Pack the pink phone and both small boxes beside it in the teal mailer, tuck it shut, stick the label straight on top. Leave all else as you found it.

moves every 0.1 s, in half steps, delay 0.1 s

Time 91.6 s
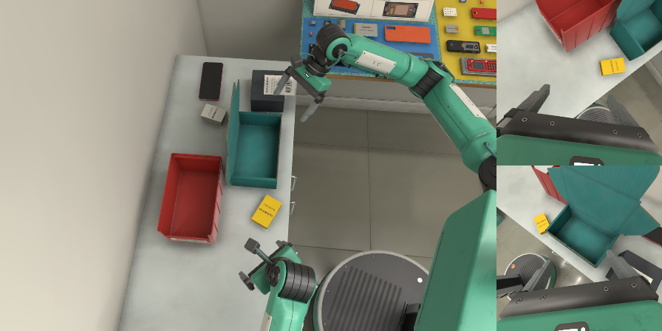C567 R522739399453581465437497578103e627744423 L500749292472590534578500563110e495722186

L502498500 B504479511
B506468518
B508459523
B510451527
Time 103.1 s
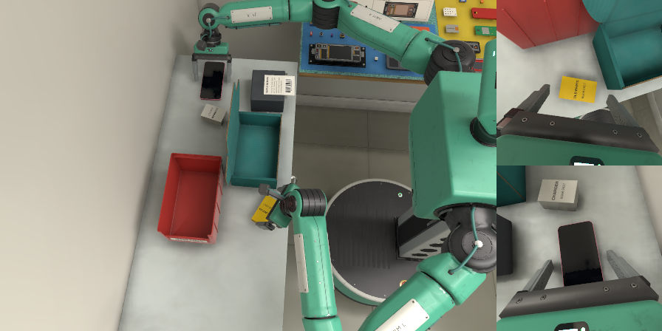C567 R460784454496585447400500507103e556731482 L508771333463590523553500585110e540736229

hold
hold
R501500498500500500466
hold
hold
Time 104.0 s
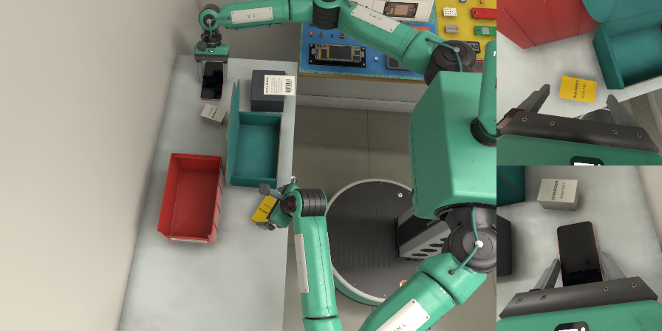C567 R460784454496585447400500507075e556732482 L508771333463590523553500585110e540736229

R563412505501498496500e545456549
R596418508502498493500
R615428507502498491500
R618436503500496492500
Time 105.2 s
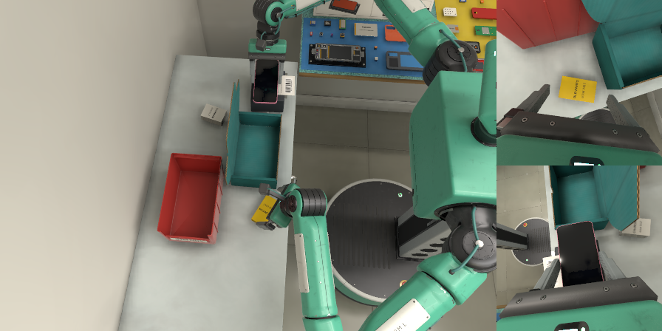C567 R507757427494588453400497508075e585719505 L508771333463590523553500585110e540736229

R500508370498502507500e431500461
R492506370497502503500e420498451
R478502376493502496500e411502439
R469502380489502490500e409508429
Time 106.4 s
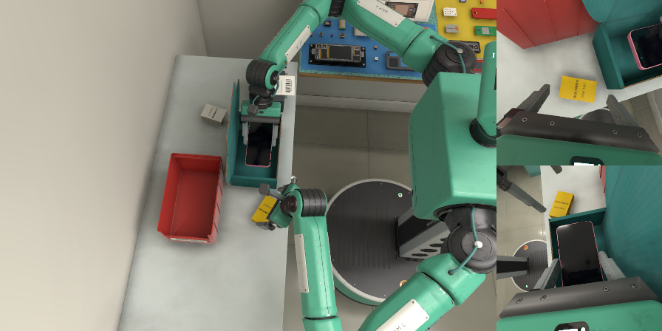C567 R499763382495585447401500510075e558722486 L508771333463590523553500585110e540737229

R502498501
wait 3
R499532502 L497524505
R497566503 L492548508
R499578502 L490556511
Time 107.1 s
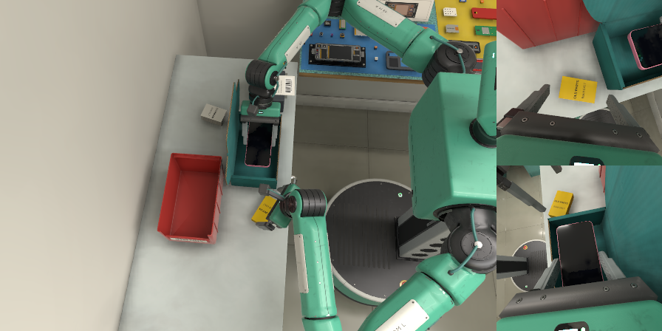C567 R499768383495585447401500510075e559725486 L507775334463590523553500585110e540740230

R500568502 L492548508
R504554499 L495538505
R504538499 L497530503
R504518499 L499516502
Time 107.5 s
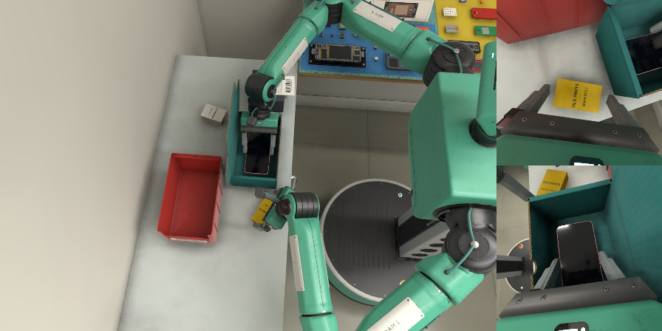C567 R498782383495585447401500510075e559731485 L505785335463590523553500585110e541744231

hold
hold
L502500500
R502500500500500500513 L502500500500500500477
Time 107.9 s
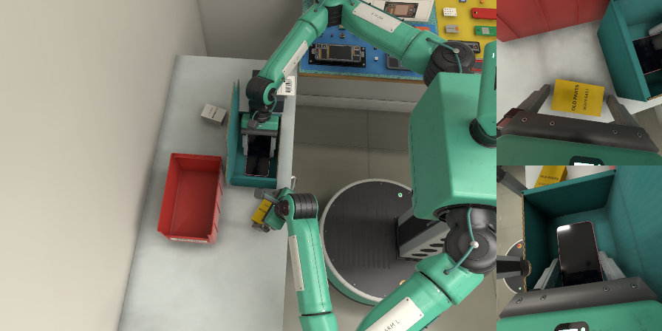C567 R498783383494585447401500510075e559731485 L505786336463590523553500585110e541745231

L502498500
hold
hold
R502492501 L502492500
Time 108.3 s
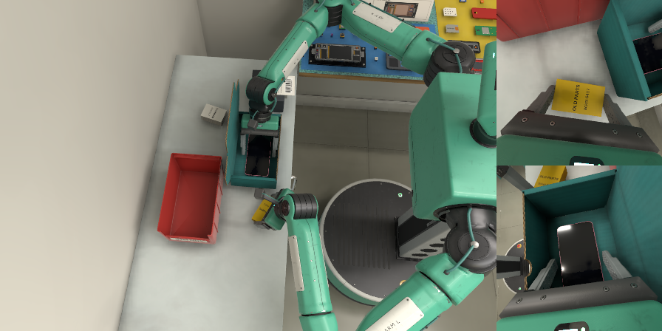C567 R498783383494585447401500510087e559732485 L505786335463590523553500585089e541745231

R502454501 L500460500
R508414506500500498500e501460506 L498424500502496500500
R521398534499504494500e523450527 L491398504508488498500
R533408570498510490500 L481394517512480499500e475454523
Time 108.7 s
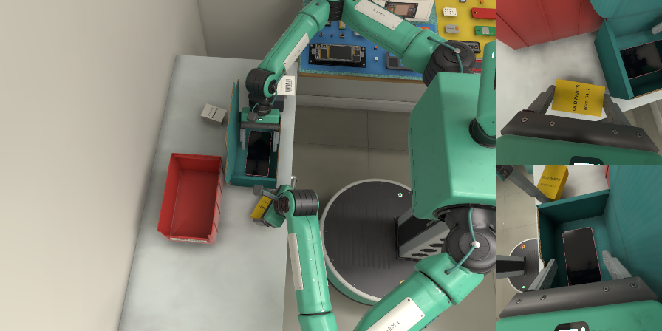C567 R499772384495585447401501510088e559727486 L504776336463590524551499586089e539741232

R539434604497514488500 L478412553507478504500
R539458622496512491515 L480440589500478510500
R530474633500508498500 L483472611496476507500
R516474634503506505500 L484484615495476505500
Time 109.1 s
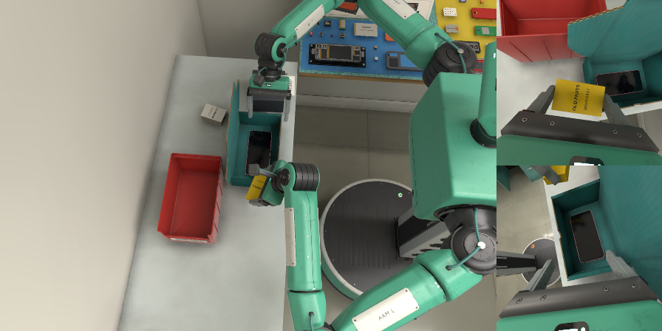C567 R507760406496584445402507519103e574721499 L499760348456587521537497593089e530733243

R491474627505502511500 L490494611496474499500
R465474621505500511500 L494504604496470493500
R433476607500500508500 L494518579498472492500
R411478591497502505500e470496487 L496528552499478494500
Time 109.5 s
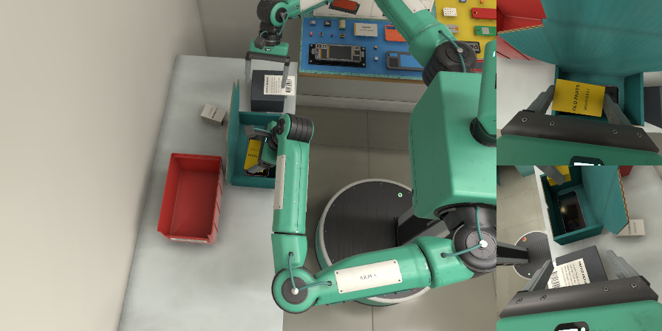C567 R501754436489584447402500521103e589721507 L496761373456589507515500599089e519732279

R418480569494504501500e461494483 L499520521
R432482551494506501500
R443504512494510501500
R440526473495512503500
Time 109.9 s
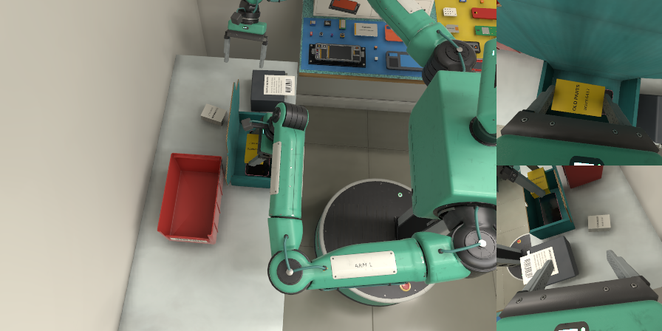C567 R485751447486581443403500525103e582720504 L496764376456590504510500599089e518732283

R429544451497510505500
R419546443499508504500 L500500498
R426542431500510502500
R443538423500512500500
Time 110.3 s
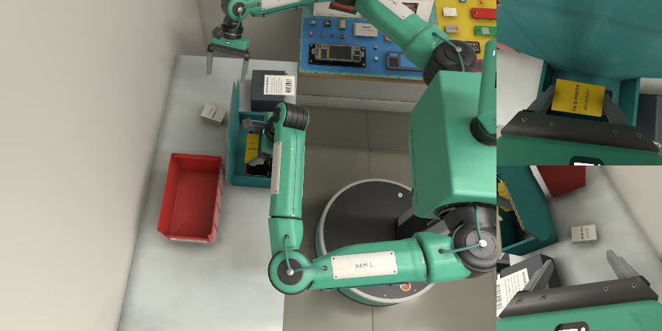C567 R469761436481580443405499531103e569725495 L496764377456590504510500599089e518732283

R463536433498512500500e454512464
R483536453496508501500 Le499500504
R496522476498504500500 L504496499500498500500
R502506489 L502496500
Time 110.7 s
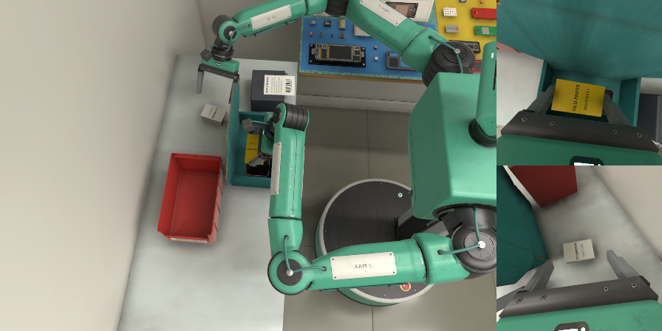C567 R464768426478579442407500536103e564727491 L496764376456590504510500599089e518733283

hold
hold
hold
hold
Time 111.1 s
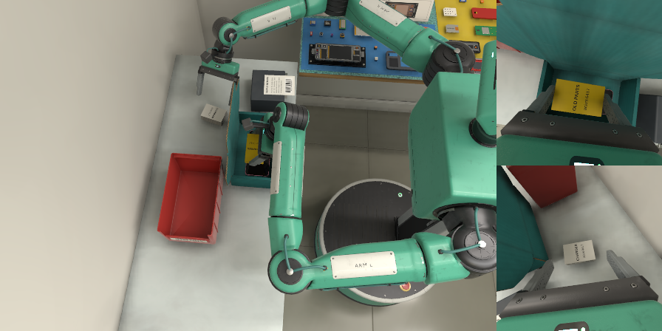C567 R464768425478579442407500537103e564727490 L496764376456590504510500600089e518732283

R503498497
L501498496
hold
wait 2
R500520482 L503532497
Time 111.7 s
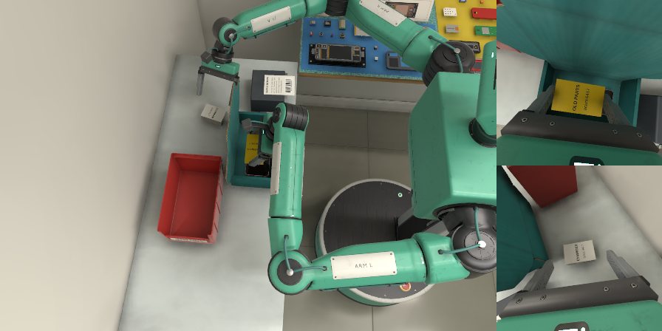C567 R464768425478579443407500537103e564727490 L496764376456590504510500600089e518732283

R496544466 L503566497
R494552465 L501578496
R494544475 L501568496
R498538482 L503552497
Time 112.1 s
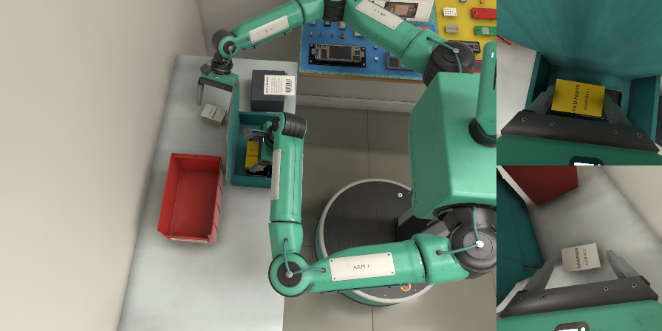C567 R462778419478579443407501537103e561731487 L496778376457590504509500600089e520740282

R498530484 L504538499
R500518490 L502520500
hold
hold
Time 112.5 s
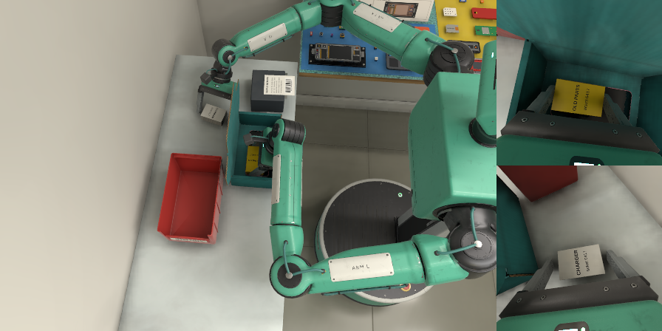C567 R462783418478579442407500537103e560734486 L496784376456590504510500600089e520743281

hold
hold
R502496500500500500469 L501498498500502500513
hold
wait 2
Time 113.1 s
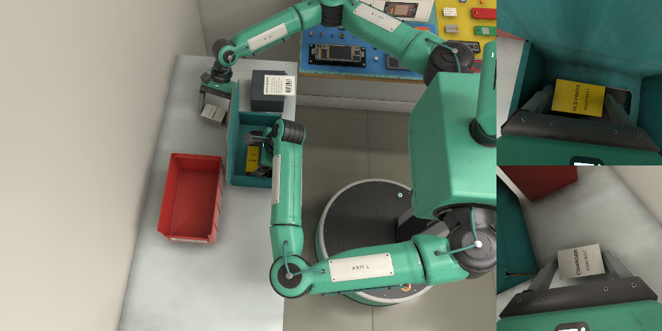C567 R462782418478579442407501537075e560734486 L496784376457590504510500599102e520743281

R502490500 L501490498
R504456507502498500500 L503452497
R509420522501496496500 L505412495500502502500
R523412560500490492500 L506390474500522502500
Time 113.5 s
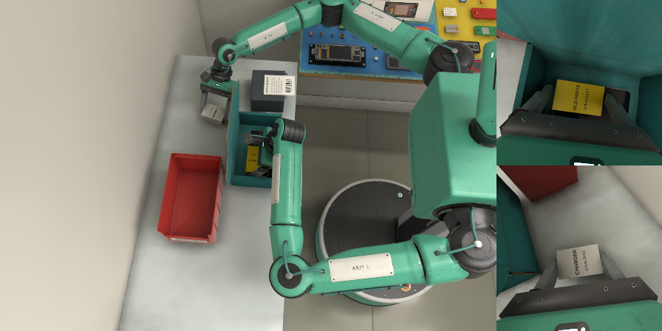C567 R462777419479579443407501536074e561730487 L496777376456590504511500599102e519738281

R540428591501484487500 L508396447498544500500
R568438589502480489500e539474536 L504420421494566501500
R597448563501478498500e564476553 L500450407492578502460
R620456531499478506500e587486563 L491460395492584502460
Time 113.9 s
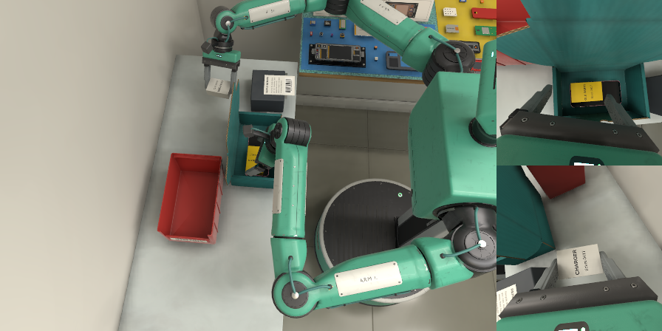C567 R473762436491581442403507525074e570724496 L497759364460590517545503589102e523729260

R630462502499480513500e593494560 L480458392492582502460
R628468467499482515500e583496548 L459450399490580500500
R612472434499484513500e561498531 L441444415489578498500
R568484399498490507500e507496504 L435446454494578493500
